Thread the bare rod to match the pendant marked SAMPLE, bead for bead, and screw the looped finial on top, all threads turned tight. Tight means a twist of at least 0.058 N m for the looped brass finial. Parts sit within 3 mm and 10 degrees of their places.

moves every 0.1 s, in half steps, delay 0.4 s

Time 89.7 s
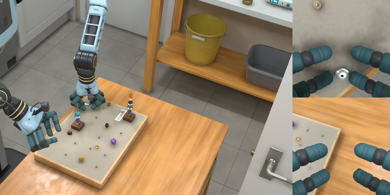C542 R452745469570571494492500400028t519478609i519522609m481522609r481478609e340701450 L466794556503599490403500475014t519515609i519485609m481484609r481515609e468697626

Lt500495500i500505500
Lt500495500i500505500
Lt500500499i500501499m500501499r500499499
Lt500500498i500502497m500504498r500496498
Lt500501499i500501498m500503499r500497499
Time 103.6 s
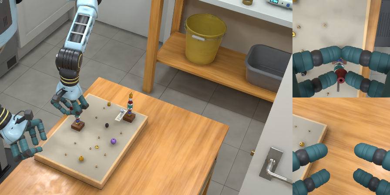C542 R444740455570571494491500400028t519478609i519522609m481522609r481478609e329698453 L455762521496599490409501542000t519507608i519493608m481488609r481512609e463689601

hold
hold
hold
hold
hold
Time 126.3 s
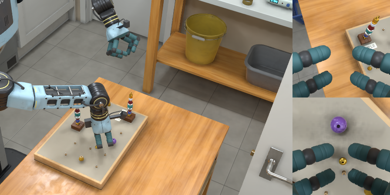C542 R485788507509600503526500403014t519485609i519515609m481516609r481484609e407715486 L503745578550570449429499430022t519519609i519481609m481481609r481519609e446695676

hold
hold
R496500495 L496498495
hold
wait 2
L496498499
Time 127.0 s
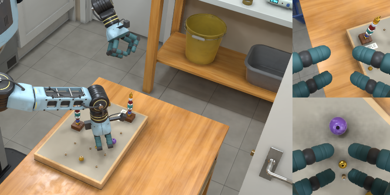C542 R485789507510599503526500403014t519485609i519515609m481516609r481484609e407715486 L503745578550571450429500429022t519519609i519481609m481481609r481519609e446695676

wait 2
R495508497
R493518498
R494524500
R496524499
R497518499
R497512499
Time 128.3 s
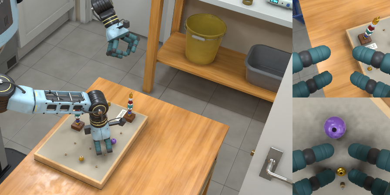C542 R485794507510599503526500403014t519485609i519515609m481516609r481484609e407718488 L503745578550571450429500429022t519519609i519481609m481481609r481519609e446695675

Rt500505500i500495500m500495500r500505500
Rt500505500i500495500m500495500r500505500
Rt500505500i500495500m500501500r500499500
Rt500505500i500495500m500501500r500499500
Rt500500499i500500499m500499499r500502499
R496498501t500500498i500499498m500496498r500504498
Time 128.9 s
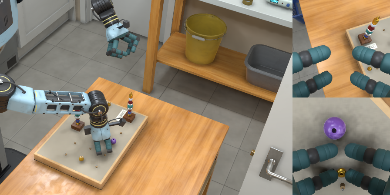C542 R485794507510599503526500403004t519490609i519510609m481512609r481489609e407718488 L503745578550571450429500429022t519519609i519481609m481481609r481519609e446695675

R496494501
R496490499t500502499i500497498m500495498r500505498
R497486499
R497482499t500501500i500499500m500498499r500502499
R496476499
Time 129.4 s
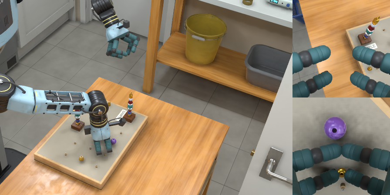C542 R484794507510599503526500403000t519493608i519507608m481510608r481491608e407718488 L503745578550571450429500429022t519519609i519481609m481481609r481519609e446695675

R496470499
R496466499
R496468499
R497474499
hold
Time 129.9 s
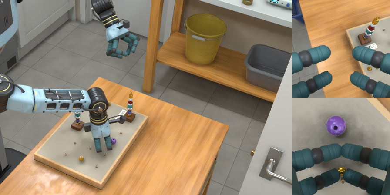C542 R484790507510599502526500403000t519494608i519507608m481510609r481491609e407717486 L503745578550571450429500429022t519519609i519481609m481481609r481519609e446695675

hold
R496498499
hold
hold
R493470504
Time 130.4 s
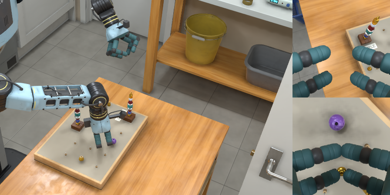C542 R485785507510599503526500403000t519494608i519507608m481510609r481491609e406714485 L503745578550571450429500429022t519519609i519481609m481481609r481519609e446695675

R487442511e494470481
R471414528e490458469
R452406549e487456466
R438410568e481458466
R426420578e488462476
R423436583
R427454580
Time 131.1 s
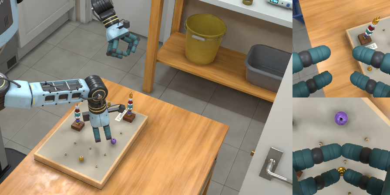C542 R482775510511599502525500403000t519494608i519507608m481510609r481491609e405708479 L503745578550571450429500429022t519519609i519481609m481481609r481519609e446695676

R444480562
R462502539
R479510519
R490508507
hold
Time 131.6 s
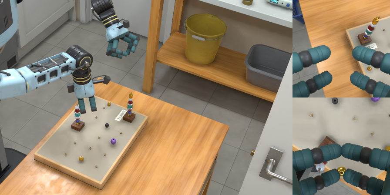C542 R467760526511599502525499403000t519494608i519507608m481510609r481491609e402702475 L503745578550571450429500429022t519519609i519481609m481481609r481519609e446695675

hold
hold
hold
R500502500
R503504501
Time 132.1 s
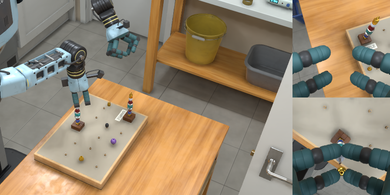C542 R464762530510599503526500403000t519494608i519507608m481510609r481491609e403703476 L503745578550571450429500429022t519519609i519481609m481481609r481519609e446695675

R503506503
R504506505
hold
R498502501
R496502499
R495504497
R495504497
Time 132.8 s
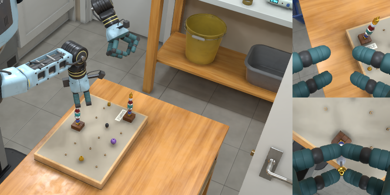C542 R465763531510599503526500403000t519494608i519507608m481510609r481491609e403704477 L503745578550571450429500429022t519519609i519481609m481481609r481519609e446695675

R496504499
R496504499
R497506499
R497506499
R497508499
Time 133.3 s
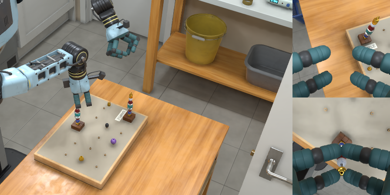C542 R465764531510599503526500403000t519494608i519507608m481510609r481491609e403704477 L503745578550571450429500429022t519519609i519481609m481481609r481519609e446695675

R497508499
R497508499
hold
hold
hold
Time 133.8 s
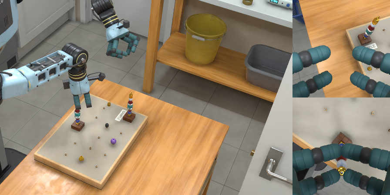C542 R465765531510599503526500403000t519494608i519507608m481510609r481491609e403705477 L503745578550571450429500429022t519519609i519481609m481481609r481519609e446695675

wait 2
Lt500505507i500495507m500494507r500505507
Lt500519518i500480518m500480518r500520518
Lt500534521i500464521m500464521r500536521
Lt500539515i500463516m500463516r500537516
Lt500526505i500470506m500470506r500531506
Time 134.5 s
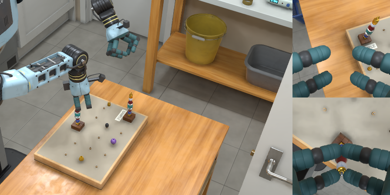C542 R465766531510599503526500403000t519494608i519507608m481510609r481491609e403706477 L503745578550571450429500429024t519520610i519480611m481480611r481520610e446695675

Lt500513500r500517501
Lt500505499i500492499m500492499
hold
Rt500500499 L492500496500498500500t500495500i500506500m500506500r500494500
Rt500498500i500501499m500500499r500500499 L476504484506488506500t500488500i500512500m500512500r500488500
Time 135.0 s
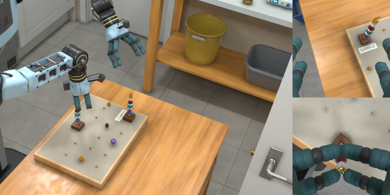C542 R465766531510599503526500403000t519494608i519507608m481510609r481491609e403706477 L503745578550571450429500429110t519563632i519437632m481437632r481564631e446695675

R496494499t500494501i500505501m500503500r500497500 L459510471510476512500t500488500i500512500m500512500e539480456
R495468491501502496500t500492501i500508501m500505500r500495500 L451514463514466517500t500489500i500511500m500511500r500490500e552478439
R493442477501504491500r500495501 L453518464514462519500t500489500i500511500m500511500r500490500e555478428
R484428444505508482500 L456522468515462520500t500489500i500511500m500511500r500489500e553484422
R477434413507514475500r500498500 L461526470515462520500t500489500i500511500m500511500r500490500e549484422
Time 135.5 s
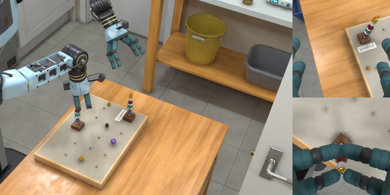C542 R465766531510599502526500403000t519492608i519508608m481510608r481491609e403706477 L501745577550573453432500427099t519557631i519442632m481442632r481558632e447695675

R472446391507518468500 L464528472513462521500t500489500i500511500m500511500r500490500
R471458383508520464500 L468528472511460522500t500489500i500511500m500511500r500490500
R470468384505520463500e377496428 L471528476510460524500t500488500i500511500m500511500r500489500
R471472388504520461500e375498443 L476528476508462525500t500488500i500512500m500512500r500489500
R471476389503520461500e375500456 L479530479506462525500t500487500i500512500m500512500r500488500
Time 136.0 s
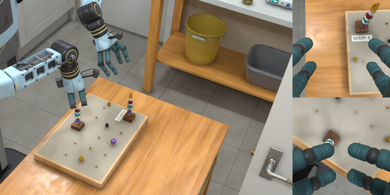C542 R463754521522597504520500402014t519485609i519515609m481515609r481485609e396701468 L492751570549584475455500411067t519541631i519457631m481457631r481544632e458691660

R471478389500520460500e370502466 L479532481503462524500t500487499i500513499m500513499r500487499
R468482384500520460500 L482534483502462525500t500494499i500513499m500513499r500487499
R466484381499520463500 L484532484502462525500t500495500i500506500m500506500r500489500
R469490388499518469500 L487534485500462525500i500505500m500505500r500495500
R474496403498514475500 L489538487499460523500t500499500i500501500m500501500r500499500
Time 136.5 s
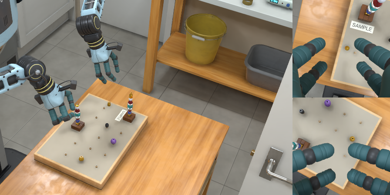C542 R457747493553585502503500400014t519485609i519515609m481515609r481485609e363701451 L486759565535594495487500401028t519520631i519475632m481475632r481527632e465691642

R483500438 L492542488497460524500t500496499i500507498m500507498r500494498
R491500471498504492500 L494544489495462525500t500499500i500502500m500502500r500498500
L495550491493462525500r500498500
L498554492492464521500
L499556496493470517500t500501500
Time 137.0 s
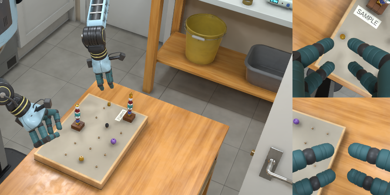C542 R452745470570571494491501400014t519485609i519515609m481515609r481485609e340701450 L483767561517598503517500401015t519515631i519484631m481484631r481517631e467696634

L497552499493480511500
L498534501495490506500
L499516503
hold
hold
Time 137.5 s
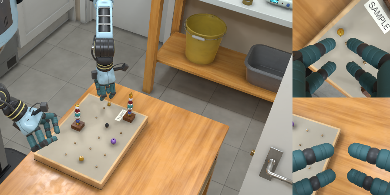C542 R452745469571570493491500400014t519485609i519515609m481515609r481485609e339701451 L483777559502600501539501408013t519515631i519485631m481485631r481515631e467702631

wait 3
R499500504
R500500506 L499500504
hold
L499500504
hold
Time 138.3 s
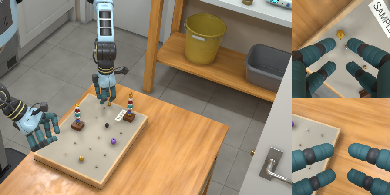C542 R452745469571570493491500400014t519485609i519515609m481515609r481485609e339701450 L483781559500600500542500409014t519515631i519485631m481485631r481515631e467704631

R499498503
hold
L499504503
L497516503
L496524501
L496528501
L499524503
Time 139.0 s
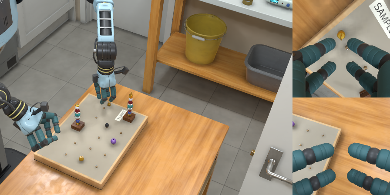C542 R452745469571570493491500400014t519485609i519515609m481515609r481485609e340701450 L483781559500600500542500409014t519515631i519485631m481485631r481515631e467704632

L499518503
L499510503
hold
hold
hold
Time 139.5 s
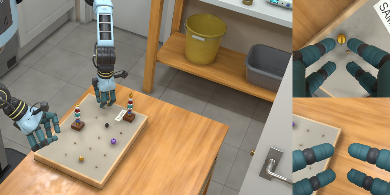C542 R452745469571570493491500400014t519485609i519515609m481515609r481485609e340701450 L482786559500600500542500409014t519515631i519485631m481485631r481515631e467707631

Lt500495500i500505500m500505500r500495500
hold
Lt500495500i500505500m500505500r500495500
Lt500495500i500505500m500505500r500495500
Lt500495500i500505500m500505500r500495500
Lt500495500i500505500m500505500r500495500
L499498503t500496498i500506497m500506497r500495497
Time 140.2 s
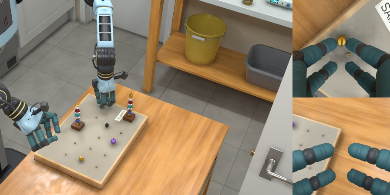C542 R452745469571570493491500400014t519485609i519515609m481515609r481485609e340701450 L483787559500600500542500409006t519511631i519489631m481489631r481511631e467707631

L499496503t500486492i500522487m500520488r500480488
L499494503t500477485i500535475m500533476r500468476
L499492503t500474482i500538469m500536470r500464471
L499488503t500475483
L498482501t500476484i500538469m500535471
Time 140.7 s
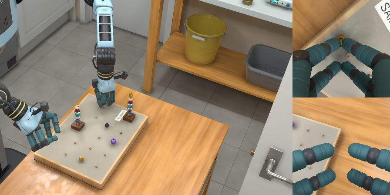C542 R452745469571570493491500400014t519485609i519515609m481515609r481485609e340701450 L483787559500600500542500409000t519507631i519492631m481494631r481507631e467707631

L498476501t500477485e503484495
L498470501
L499466503
L499468503
L499476503
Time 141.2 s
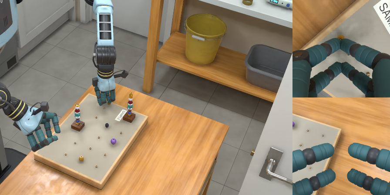C542 R452745469571570493491500400014t519485609i519515609m481515609r481485609e340701450 L483784559500600500542500409000t519504629i519493631m481496630r481505630e467706631

L499486503
hold
hold
hold
L496476495500482500500
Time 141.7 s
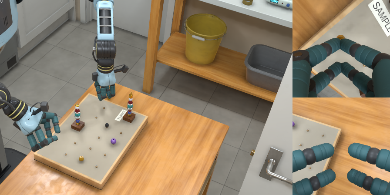C542 R452745469571570493491500400014t519485609i519515609m481515609r481485609e340701450 L483778559500600500542500409000t519504629i519493631m481496630r481505630e467702632

L494452487500462500500
L490436474500438500500
L484436463500422500500
L479442454500412500500
L479450452501410502500
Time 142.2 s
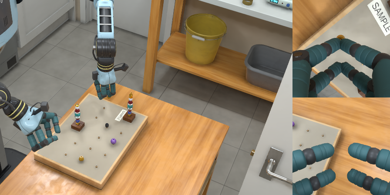C542 R452745469571570493491500400014t519485609i519515609m481515609r481485609e340701450 L482776559500600500547500412000t519504629i519493631m481496630r481505630e467702632

L479458452501408502500
L477464455500408500500
L477468455500408500500
L478470457500408500500e495482451
L478474457500408500500t500478486i500539468
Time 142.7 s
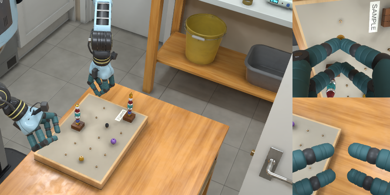C542 R452745469571570493491500400014t519485609i519515609m481515609r481485609e340701450 L479763549500600500592500460000t519504629i519493631m481496630r481505630e468697624

L477476459500408500500
L472476458500408500500
L470478457500408500500
L465480455499410498500
L463484455497416499500
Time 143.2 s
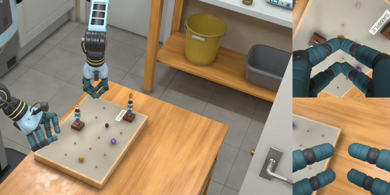C542 R452745469571570493491500400014t519485609i519515609m481515609r481485609e340701450 L474756538500600501596500529000t519505629i519493631m481496630r481505630e467694614

L467494462497434499500
L475506474498454501500
L486510488
L495506497500490500500
L499500503
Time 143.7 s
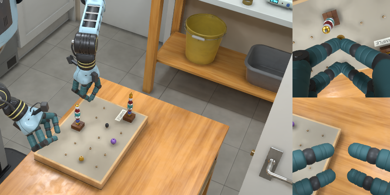C542 R452745469571570493491500400014t519485609i519515609m481515609r481485609e340701450 L467753528500600501559499581000t519505629i519493631m481496630r481505630e464692605

hold
Li500539467
L497500503
L494506506
L490512509
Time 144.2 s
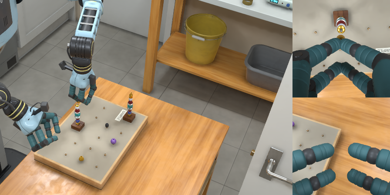C542 R452745469571570493491500400014t519485609i519515609m481515609r481485609e340701450 L466754526500600501550499587000t519505629i519493631m481496630r481505630e464692602

L491512511
L494510508
hold
hold
hold
hold
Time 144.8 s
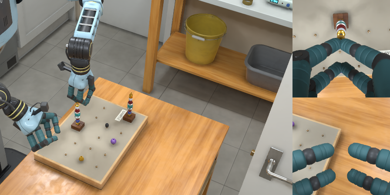C542 R452745469571570493491500400014t519485609i519515609m481515609r481485609e340701450 L464756527500600501550499587000t519505629i519493631m481496630r481505630e464693603

L499500504
L500502506t500479487i500539466
L502504506
L501504504
L499504503
L499504503
L499504503
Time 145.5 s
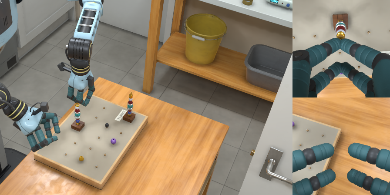C542 R452745469571570493491500400014t519485609i519515609m481515609r481485609e340701450 L464757527500600501550499587000t519505629i519493631m481496630r481505630e464693604

L499506503
L499498503
hold
hold
hold
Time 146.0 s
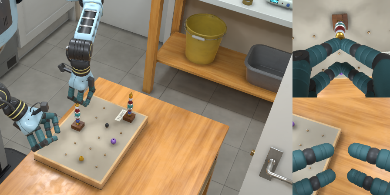C542 R452745469571570493491500400014t519485609i519515609m481515609r481485609e340701450 L464758527500600501550499587000t519505629i519493631m481496630r481505630e464694603

hold
hold
L499494504
L499488503
L503482501t500479488i500539465
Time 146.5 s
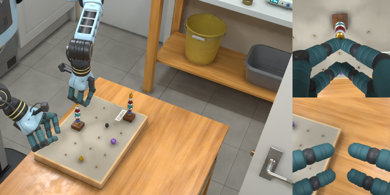C542 R452745469571570494491500400014t519485609i519515609m481515609r481485609e340701450 L464757527500600501550499587000t519505629i519493631m481496630r481505630e464694603

L506480498
L506486498
hold
hold
hold
